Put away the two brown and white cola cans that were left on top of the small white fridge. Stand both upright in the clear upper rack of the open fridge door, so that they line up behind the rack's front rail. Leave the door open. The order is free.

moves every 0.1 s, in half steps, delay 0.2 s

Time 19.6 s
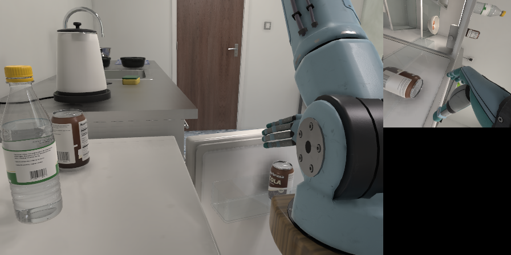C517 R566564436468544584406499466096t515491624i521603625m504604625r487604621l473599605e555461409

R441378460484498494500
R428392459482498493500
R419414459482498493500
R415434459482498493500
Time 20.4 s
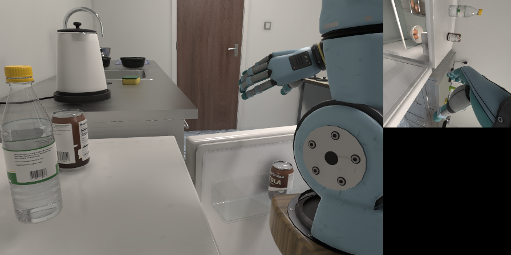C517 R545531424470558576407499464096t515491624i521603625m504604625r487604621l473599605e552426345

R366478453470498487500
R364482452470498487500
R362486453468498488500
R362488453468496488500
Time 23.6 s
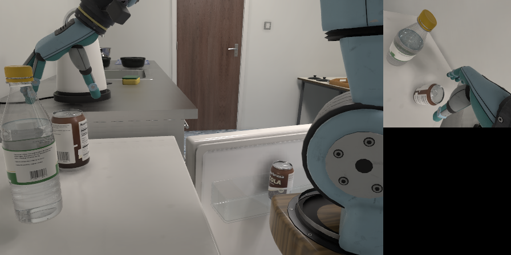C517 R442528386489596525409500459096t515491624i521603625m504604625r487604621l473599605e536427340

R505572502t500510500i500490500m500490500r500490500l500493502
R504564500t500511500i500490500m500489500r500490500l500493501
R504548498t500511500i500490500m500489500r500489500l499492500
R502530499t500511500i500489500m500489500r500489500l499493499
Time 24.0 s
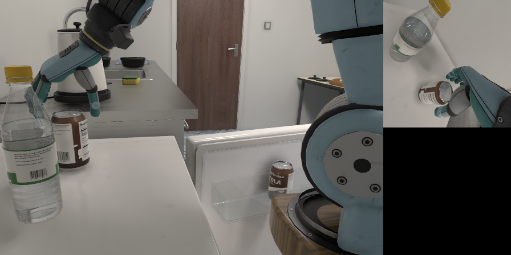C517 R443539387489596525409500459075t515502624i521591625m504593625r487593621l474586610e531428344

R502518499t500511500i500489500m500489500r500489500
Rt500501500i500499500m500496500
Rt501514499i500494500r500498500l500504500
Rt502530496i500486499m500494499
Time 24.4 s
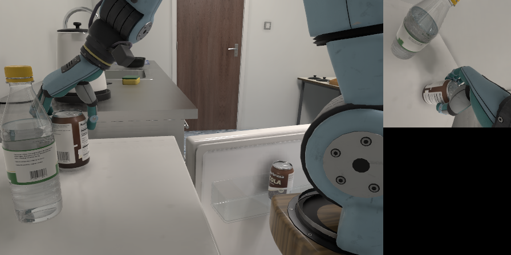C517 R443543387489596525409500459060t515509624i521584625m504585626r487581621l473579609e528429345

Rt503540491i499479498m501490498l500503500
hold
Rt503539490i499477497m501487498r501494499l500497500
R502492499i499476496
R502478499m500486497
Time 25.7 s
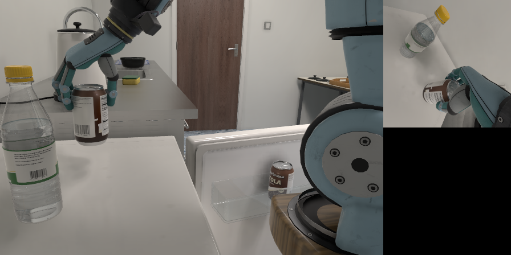C517 R455530391488596525409500459058t516512625i521584625m503585625r487578622l473580609e540426339

R641494539
R642496541
R642496541
R642498541
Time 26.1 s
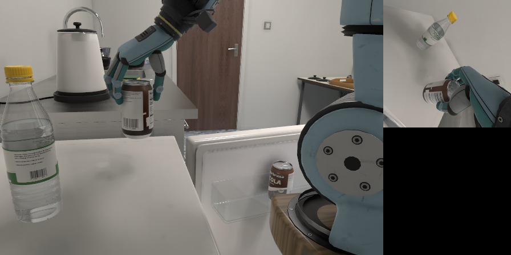C517 R481529398488596525409499459058t516512624i521584625m504585625r487578622l473580609e552425334

R641502544
R640510546
R636520548
R631534552
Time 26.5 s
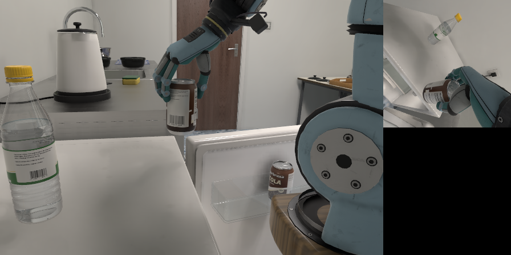C517 R500530404488596525409499459058t516512624i521584625m504585625r487578622l473580609e556425333

R622550556
R613566560
R601580563e444526629
R589592564e449536644
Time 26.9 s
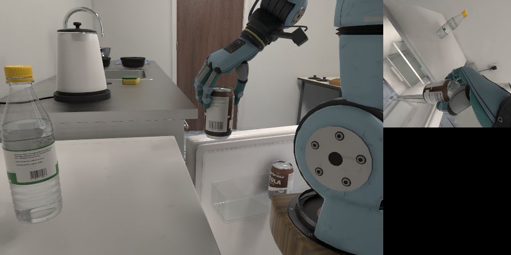C517 R523537414488596525409499459058t516512624i521584625m504585625r487578622l473580609e550426344

R576600559
R564602553
R550600539
R535594526t500539490r501495499
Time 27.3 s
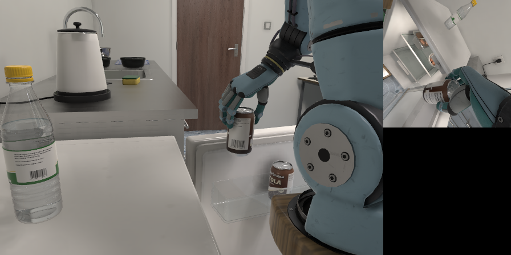C517 R535551423488596525409499459058t516512624i521584625m504585625r487578622l473580609e543430362

R521582513
R511568506
R505548502
hold
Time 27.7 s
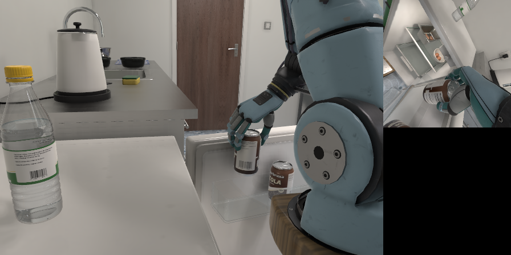C517 R541568428488596525409499459058t515512624i521584625m504585625r487578622l473580609e539441384

R501508497
hold
hold
hold
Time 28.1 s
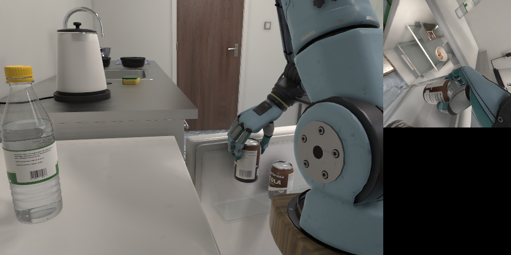C517 R541572429489596525409500459058t515512624i521584625m504585625r487578622l473580609e538443388

hold
R502518499
R503538501
R503558501
R503564501
R504566498
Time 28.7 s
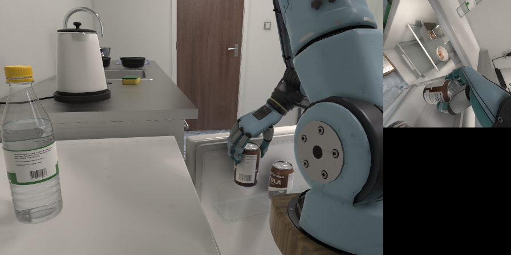C517 R541577429489596525409500459058t515512624i521584625m504585625r487578622l473580609e538447392

R503560497
R503552497e505538541
R501544497e506532534
R501534497
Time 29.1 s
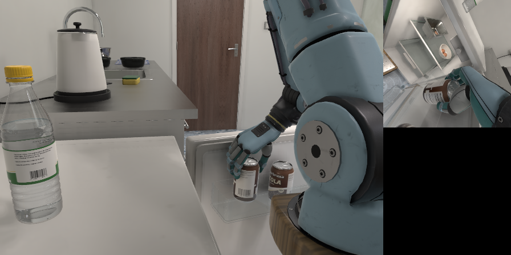C517 R541587429489596525409500459058t515512624i521584625m504585625r487578622l473580609e537452399

R502526499
R501516497
hold
hold
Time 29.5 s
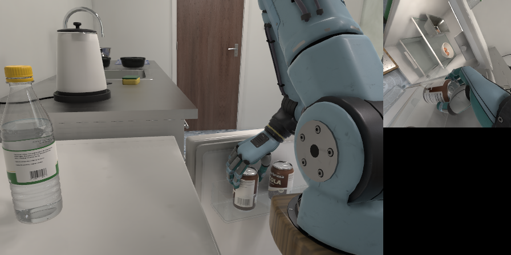C517 R541593429489596525409500459058t515512624i521584625m504585625r487578622l473580609e538457405

R502498499
R502498499
hold
R502500499t500521497i500488499m501494499r501497500
R502502499t499500500i500499500m500499500r500499500
Rt500499500i500501500m500501500r500501500l500501500
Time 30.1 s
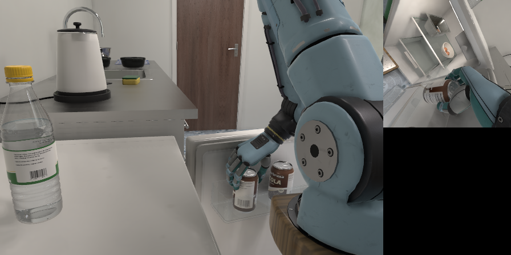C517 R541593429489596525409500459058t514512624i521584625m504585625r487579622l473580609e538458405

R502502499
R502496499t501500500i500501500m500501500r500501500l500502500
R501482497i500501500m500501500r500501500l500502500
R503462497t500496500i500505500m500505500r500506500l500505500
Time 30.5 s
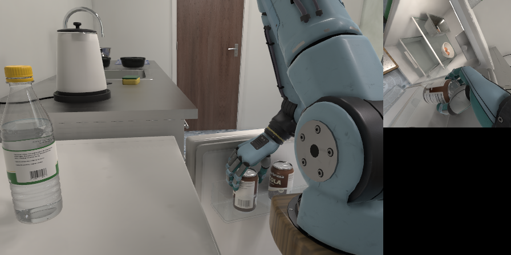C517 R541594429489596525409500459062t514509624i521586625m504587625r487580622l473581609e538458406

R502442495t500491499i500509500m500508500r501511500l500507500
R502424490t500489499i500510500m500510500r501513500l500508499
R505408487t501490500i500510500m500510500r501512500l500508498
R508394479t501491500i500508500m500511500r500510500l499511495
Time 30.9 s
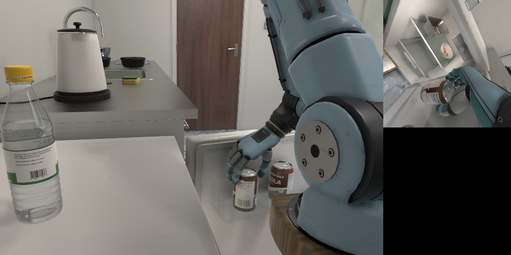C517 R541588429489596525409500459075t514504624i521593625m504593625r487588622l473588609e538455402

R511388471t501493500m500509500r500509500l499511495
R513390464i500503499m500505500
R515398463i500501500m500501500
R515410463i499500500m500498500
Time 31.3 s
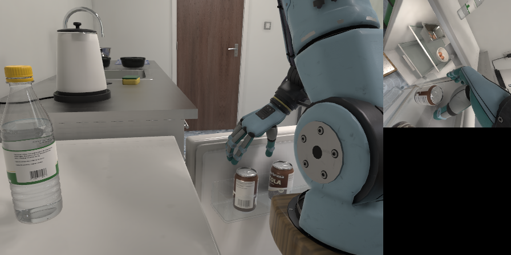C517 R543569424489596525409500459096t515492624i521603625m504606625r488602622l472599605e540440383

R514422468i499500500m500497500
R510442474i500499500m500497500
R506464484
hold
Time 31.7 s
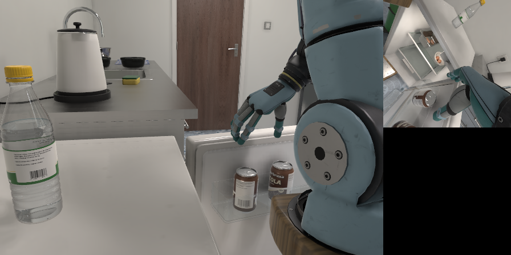C517 R545556419489596525409500459096t515491624i521602625m504603625r488603622l472601604e544433368

hold
hold
hold
hold
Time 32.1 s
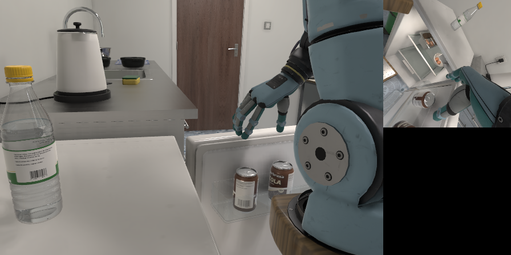C517 R545554418489596525409500459094t515491624i521598627m504603625r488603622l472601604e544432366

hold
hold
hold
hold
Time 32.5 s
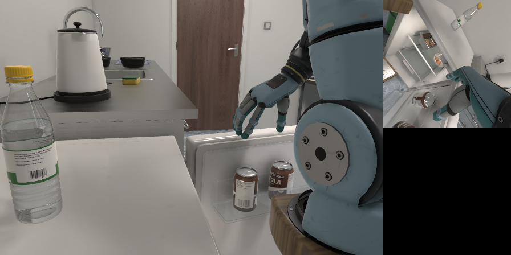C517 R545554418489596525409500459094t515491624i521598627m504603625r488603622l472601604e544432366

hold
hold
hold
hold
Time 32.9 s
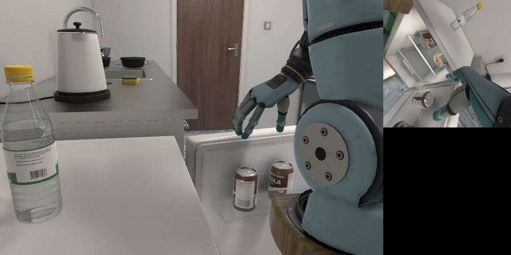C517 R545554418489596525409500459094t515491624i521598627m504603625r488603622l472601604e544432366

done
